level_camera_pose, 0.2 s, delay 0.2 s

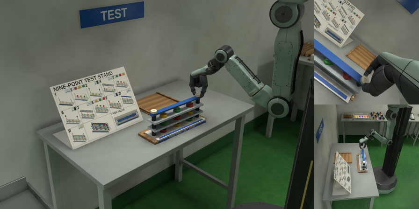R 212 707 1633, -1 100 0, -69 0 72, 10, tips 13 36 149, 23 76 150, 8 54 84, -13 51 75. Base. Camera 863, 0 43 90, 100 0 0
R553677658499600500431500572010t500500500i500500500m500500500r500500500 B500500500

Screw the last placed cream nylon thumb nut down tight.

R553677658500600500431500572018t507495500i497506500m500500499
